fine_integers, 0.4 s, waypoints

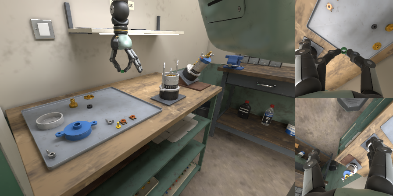R 449 -183 363, 0 0 -100, 0 100 0, 126, tips 0 -75 145, 23 74 147, 0 74 147, -23 74 147. L 527 322 193, -1 1 -100, 16 99 0, 12, tips 0 16 145, 23 -87 141, 0 -14 147, -23 -83 143. Base. Camera -153 219 343, 92 -2 -40, -2 -100 2
44918,-18308,36271,-5,-31407,-2,12610,0,-7530,14509,2303,7363,14674,0,7363,14674,-2303,7363,14674,52719,32155,19255,-2464,-31204,-73,1236,0,1601,14520,2303,-8655,14133,0,-1405,14670,-2303,-8282,14295,0,0,0

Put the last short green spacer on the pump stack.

44905,-18404,36225,-5,-31410,-23,12610,0,-7529,14510,2303,7361,14675,0,7360,14675,-2303,7360,14675,59525,18098,24531,-3796,-31112,46,0,0,1045,14289,2303,-8622,14153,0,-608,14319,-2303,-8246,14314,0,-1,-2
